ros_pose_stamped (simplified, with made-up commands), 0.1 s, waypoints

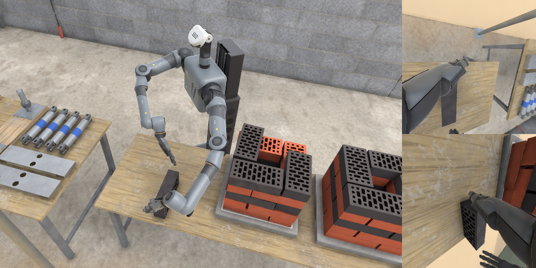R 432 260 162, 66 43 -62, -75 37 -54, 28, tips 58 103 74, 33 143 97, 6 153 101, -22 144 97. L 541 515 238, 19 -96 -21, -25 -25 93, 28, tips 58 -103 74, 33 -142 97, 6 -153 101, -22 -144 97. Base. Camera 644 1287 1455, -29 -63 -72, -92 38 5
right_pose: {position: {x: 0.4318, y: 0.2598, z: 0.1622}, orientation: {x: -0.558, y: 0.706, z: -0.040, w: 0.435}}
right_gripper: {position: 0.0285}
right_thumb: {thumb_x: 0.0581, thumb_y: 0.1030, thumb_z: 0.0736}
right_index: {index_x: 0.0333, index_y: 0.1429, index_z: 0.0966}
right_middle: {middle_x: 0.0056, middle_y: 0.1530, middle_z: 0.1014}
right_ring: {ring_x: -0.0218, ring_y: 0.1439, ring_z: 0.0967}
left_pose: {position: {x: 0.5410, y: 0.5153, z: 0.2376}, orientation: {x: 0.776, y: -0.039, z: 0.156, w: 0.610}}
left_gripper: {position: 0.0283}
left_thumb: {thumb_x: 0.0580, thumb_y: -0.1030, thumb_z: 0.0739}
left_index: {index_x: 0.0333, index_y: -0.1425, index_z: 0.0966}
left_middle: {middle_x: 0.0056, middle_y: -0.1532, middle_z: 0.1010}
left_ring: {ring_x: -0.0219, ring_y: -0.1440, ring_z: 0.0971}
base: {forward: 0.0000, left: 0.0000, turn_left: 0.000}

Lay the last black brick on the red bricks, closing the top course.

right_pose: {position: {x: 0.4330, y: 0.2589, z: 0.1459}, orientation: {x: -0.556, y: 0.706, z: -0.043, w: 0.436}}
right_thumb: {thumb_x: 0.0582, thumb_y: 0.1029, thumb_z: 0.0736}
right_index: {index_x: 0.0330, index_y: 0.1429, index_z: 0.0966}
right_middle: {middle_x: 0.0056, middle_y: 0.1525, middle_z: 0.1017}
right_ring: {ring_x: -0.0221, ring_y: 0.1441, ring_z: 0.0975}
left_pose: {position: {x: 0.5431, y: 0.5134, z: 0.2222}, orientation: {x: 0.776, y: -0.043, z: 0.153, w: 0.611}}
left_gripper: {position: 0.0285}
left_thumb: {thumb_x: 0.0580, thumb_y: -0.1029, thumb_z: 0.0740}
left_index: {index_x: 0.0333, index_y: -0.1418, index_z: 0.0964}
left_middle: {middle_x: 0.0056, middle_y: -0.1525, middle_z: 0.1017}
left_ring: {ring_x: -0.0219, ring_y: -0.1439, ring_z: 0.0972}
base: {forward: 0.0001, left: 0.0000, turn_left: 0.000}
